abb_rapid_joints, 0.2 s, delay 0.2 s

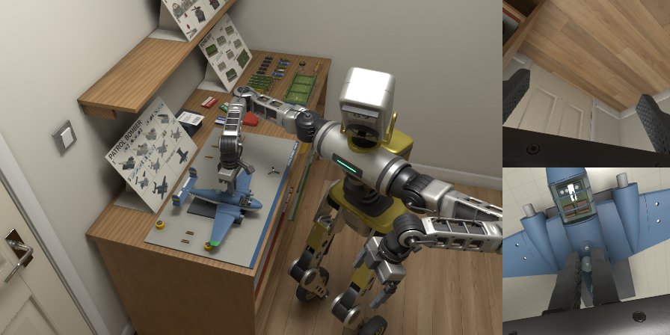R joints 80 84 -79 128 -90 92 -74, 321 -331 137, 0 0 -100, 88 48 0, 12. L joints -8 107 29 128 111 -76 15, 359 282 271, 29 -17 -94, 50 86 0, 110. Torso joints 389. Base. Camera 951 565 1228, -46 -58 -67, -76 65 -3
T_ROB_R: MoveAbsJ [80.3,84.2,-79.0,128.3,-90.2,91.6,-74.4], vmax, fine, tool0;
T_ROB_R: g_MoveTo 11.6;
T_ROB_L: MoveAbsJ [-8.1,106.9,28.7,127.8,110.7,-75.7,14.5], vmax, fine, tool0;
T_ROB_L: g_MoveTo 110.0;
Set_torso [388.5];
Set_base [0.0,0.0,0.0];

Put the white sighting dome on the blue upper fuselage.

T_ROB_R: MoveAbsJ [86.5,83.7,-87.0,129.2,-90.6,90.0,-76.3], vmax, fine, tool0;
T_ROB_R: g_MoveTo 0.2;
T_ROB_L: MoveAbsJ [-8.2,106.9,28.9,127.7,110.8,-75.9,14.5], vmax, fine, tool0;
Set_base [0.1,0.0,0.0];
